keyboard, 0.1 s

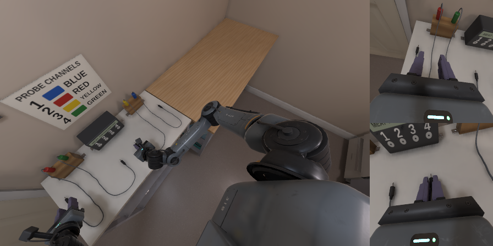R -273 694 200, -67 55 49, 59 0 81, 11. L -472 593 -81, -66 59 47, 58 0 81, 37. Base. Camera 722, 0 90 44, 100 0 0

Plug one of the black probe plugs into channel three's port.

R> a16 r7 w3 x10
